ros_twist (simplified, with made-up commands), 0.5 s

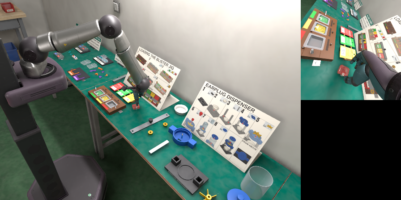R 522 -141 859, 0 0 -100, 46 89 0, 30, tips 15 15 125, 15 78 125, 6 43 74, -10 40 66, -22 39 60. Base. Camera -114 -956 1683, 54 57 -62, 76 -65 5

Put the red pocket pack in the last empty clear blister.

twist: {linear: {x: -0.003, y: 0.003, z: -0.039}, angular: {x: 0.00, y: 0.00, z: 0.07}}
gripper: {position: 0.030}
thumb: {thumb_x: 0.000, thumb_y: 0.000, thumb_z: 0.000}
index: {index_x: 0.000, index_y: 0.000, index_z: 0.000}
middle: {middle_x: 0.000, middle_y: 0.000, middle_z: 0.000}
ring: {ring_x: 0.000, ring_y: 0.000, ring_z: 0.000}
little: {little_x: 0.000, little_y: 0.000, little_z: 0.000}
cmd_vel: {linear: {x: 0.000, y: 0.000}, angular: {z: 0.000}}
